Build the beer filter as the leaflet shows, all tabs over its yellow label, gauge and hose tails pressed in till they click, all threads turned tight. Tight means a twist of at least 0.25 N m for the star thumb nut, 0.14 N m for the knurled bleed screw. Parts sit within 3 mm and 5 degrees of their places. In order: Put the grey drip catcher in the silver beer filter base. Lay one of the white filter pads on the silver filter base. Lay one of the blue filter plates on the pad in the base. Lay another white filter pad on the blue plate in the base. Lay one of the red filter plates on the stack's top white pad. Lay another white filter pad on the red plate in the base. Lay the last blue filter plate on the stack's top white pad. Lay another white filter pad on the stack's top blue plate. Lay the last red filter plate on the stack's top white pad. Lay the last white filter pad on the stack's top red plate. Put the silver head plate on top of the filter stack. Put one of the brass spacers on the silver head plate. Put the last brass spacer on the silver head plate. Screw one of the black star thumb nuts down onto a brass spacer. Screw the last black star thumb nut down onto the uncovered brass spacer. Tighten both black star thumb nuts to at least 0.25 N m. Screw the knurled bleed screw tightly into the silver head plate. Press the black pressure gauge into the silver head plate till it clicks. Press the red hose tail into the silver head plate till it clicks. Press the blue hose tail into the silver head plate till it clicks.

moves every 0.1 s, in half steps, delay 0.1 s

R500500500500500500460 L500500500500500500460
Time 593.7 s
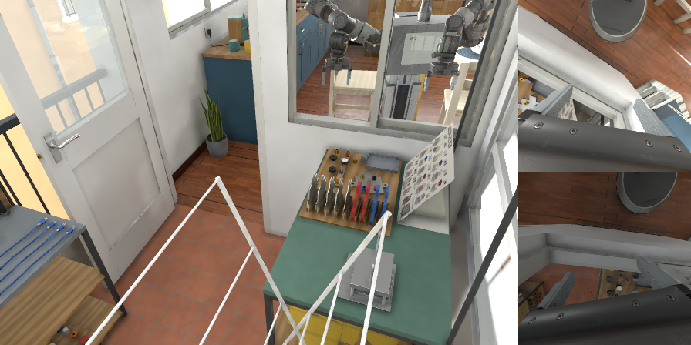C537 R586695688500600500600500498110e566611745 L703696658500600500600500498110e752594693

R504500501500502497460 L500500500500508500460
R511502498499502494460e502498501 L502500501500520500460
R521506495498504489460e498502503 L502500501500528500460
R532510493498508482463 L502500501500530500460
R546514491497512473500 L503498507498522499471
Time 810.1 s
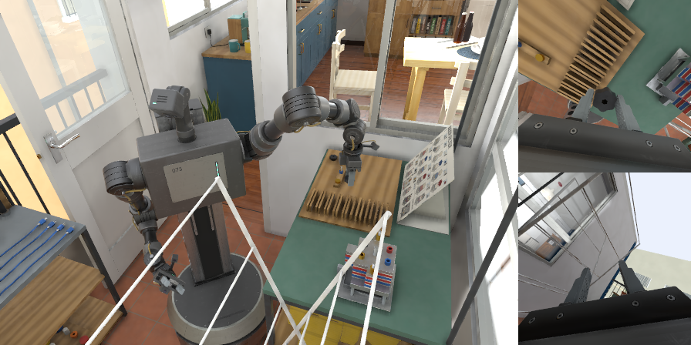C537 R413771444546444430427432506050e357774547 L575722517500600501504501400039e524626488

L502500386499470502500e465510470
L503500387498470499500e468510475
L502500389498472499500e473510479
L502498389498472499500e483510483
L503498387498472499500e489510488
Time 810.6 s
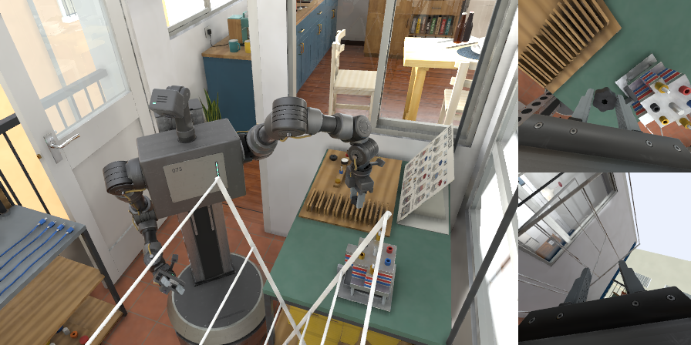C537 R413771444546444430427432506050e357775547 L575722489500600501528501404039e517628482

L503500387498474499500e500510490
L503500387498478499500
L503498387497478500500
L503500387497478500500
L506500387498478499500
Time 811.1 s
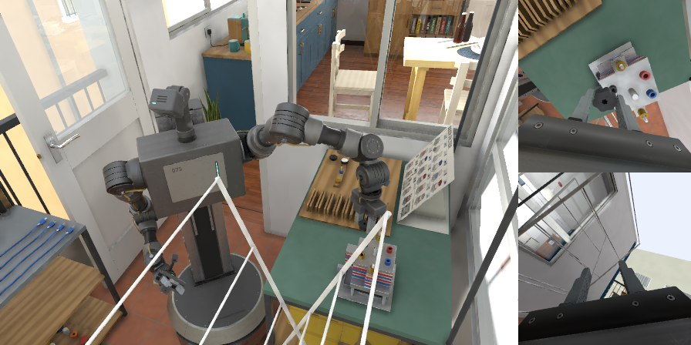C537 R413771444546444430427432506050e357774547 L576722458500600501549501413039e517632479

L505500391498480499500e536538486
L504502397497480500500e541550483
L503508419497484500500e540550484
L505512445498488499500e535540488
L505512469e523526492
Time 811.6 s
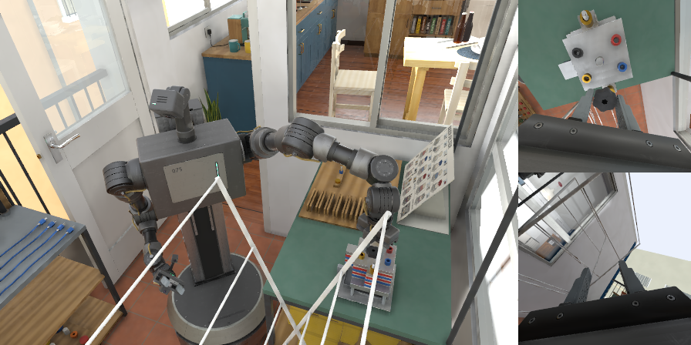C537 R413771444546445430427432506050e357775547 L576723432500600500563500422039e526642475

L504508488
L500504497
L500502500500500500500
hold
hold
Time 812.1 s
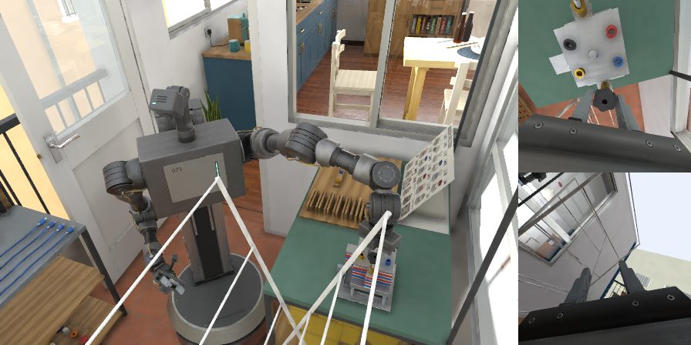C537 R413771444546444430427432506050e357775547 L577725430500600500564500423039e529646474

hold
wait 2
L499500502
L499504502
hold
L500504500
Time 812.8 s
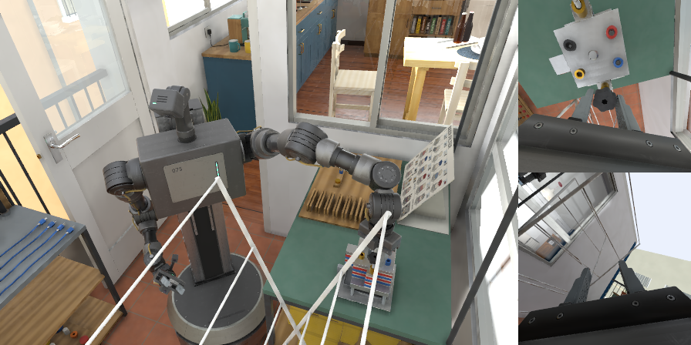C537 R413771444546444431427432506050e357775547 L577726430500600500564500423039e529646474

L500504500
L500506500
L500510500
L500514500
L500516500
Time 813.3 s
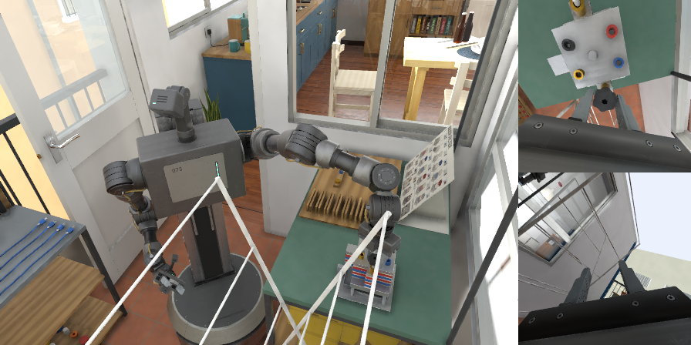C537 R413771444546444431427432506050e357775547 L577727430500600500564500423039e528647473

L499516502
L500512500
L499506502500504500500
L499504502500522500500
L499504502502546501500
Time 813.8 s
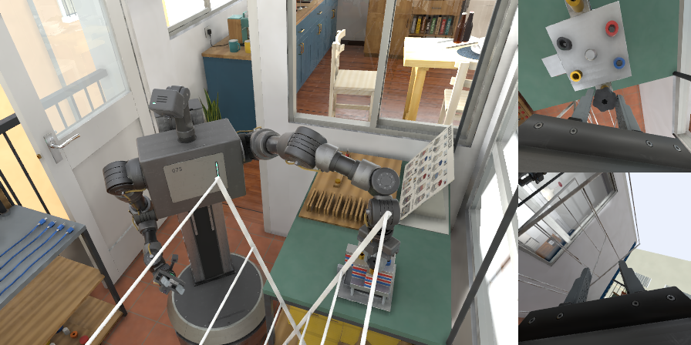C537 R413771444546444430427432506050e357775547 L577730429500600500562500421039e528649472

L499504502502574501500
L499504502500596500500
L499504502500608500500
L499504502502610501500e500510497
L499504502500608500500
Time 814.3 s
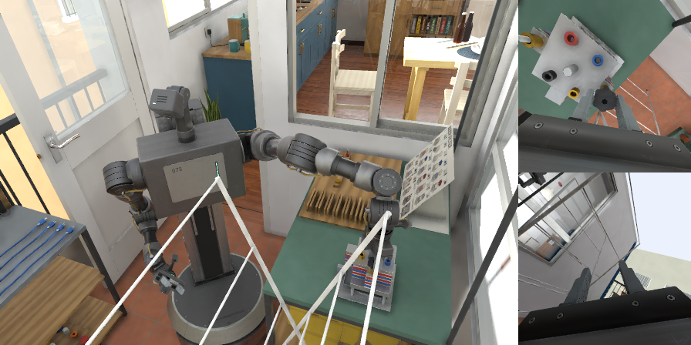C537 R413771444546444430427432506050e357775547 L577730429500600500487500401039e528653470

L499504502500610500500e498502499
L499504502500610500500e500498500
L499504502500610500500e498500499
L499504502500608500500e498502499
L499504502500610500500e498500499
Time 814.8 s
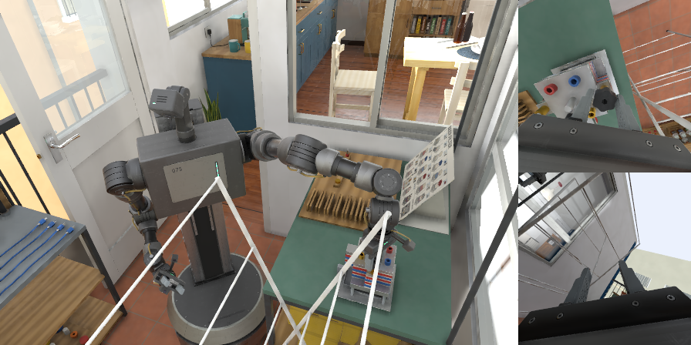C537 R413771444546444430427432506050e357775547 L577730429500600500414500449039e528653470

L499504502500612500500e498502499
L499504502500608500500e497502498
L499504502500608500500e497502498
L499504502500610500500e498500499
L499504502500610500500e497502498
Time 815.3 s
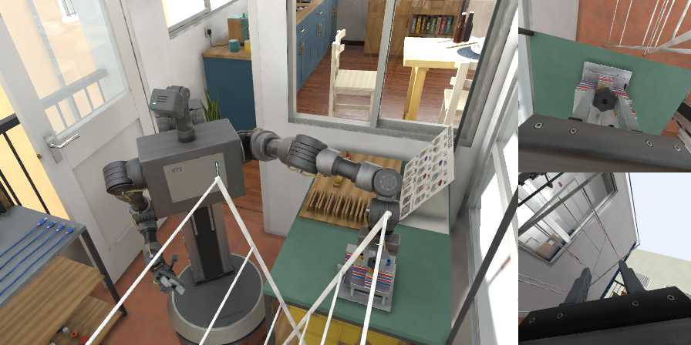C537 R413771444546444430427432506050e357775547 L577730429500600500411500546039e529653470

L499504502500610500500e494502498
L499504502500610500500e494502498
L499504502500610500500e497502498
L499504502500610500500e495502497
L499504502500608500500e494500498
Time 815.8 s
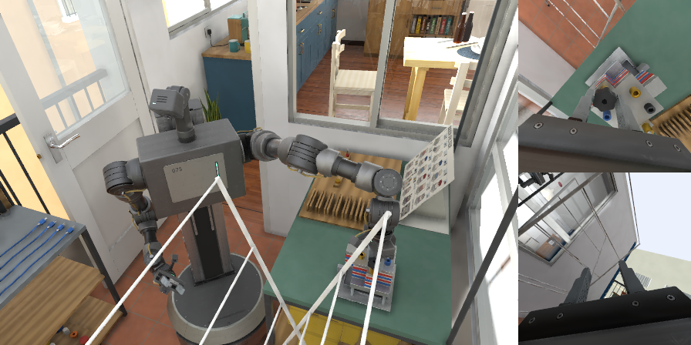C537 R413771444546444431427432506050e357775547 L577730429500600500493500600039e529653470

L499504502500608500500e497502498
L499504502500608500500e497500498
L499504502500610500500
L499504502499606502500e500506497
L499504502499592502500
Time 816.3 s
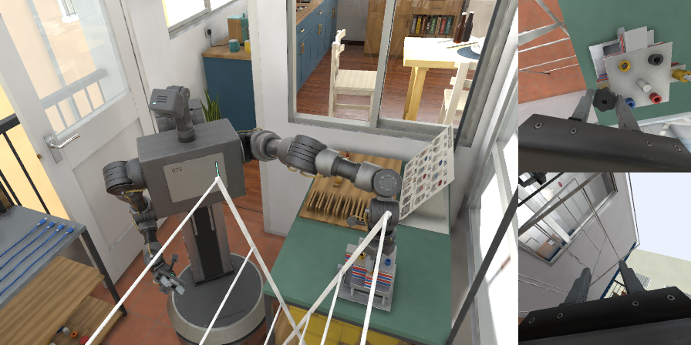C537 R413771444546444430427432506050e357775547 L577730429500600500580500560039e528654469

L499504502500572500500
L499504502500542500500
hold
hold
hold
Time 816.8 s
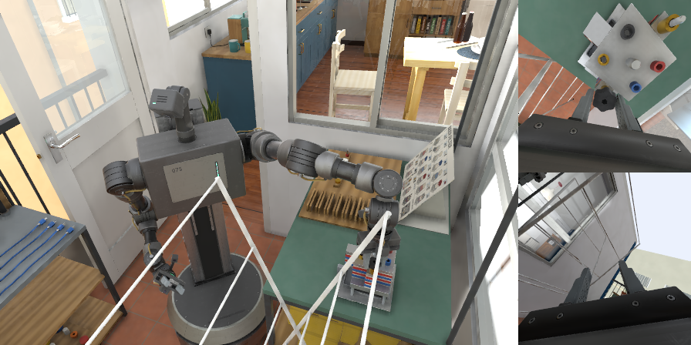C537 R413771444546444430427432506050e357775547 L577730429500600500599500511039e528655469

L499502502502480501510
L499502502502454501508e501486508
L500500500500426500500
L498496499500408500500
L498496499500400500500
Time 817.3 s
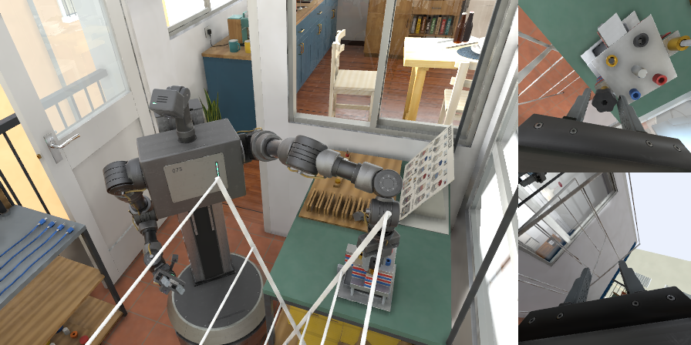C537 R413771444546444431427432506050e357775547 L577731430500600500587500550047e529652470

L500500500500398500500
L502500501498398499500e498490503
L500498500498396499500e497498498
L498500499500396500500
L500500500500398500500e500500500
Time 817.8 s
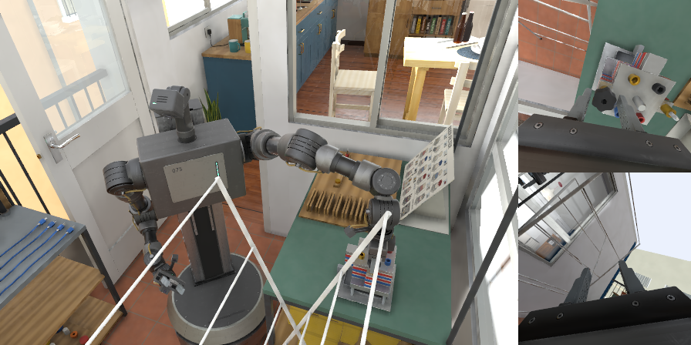C537 R413771444546444430427432506050e357775547 L577730429500600500509500600047e528649472

L502500501500396500500e501504498
L500500500500396500500e501502498
L500500500500398500500e500502500
L499500502500396500500e500500500
L500500500500396500500e499498502
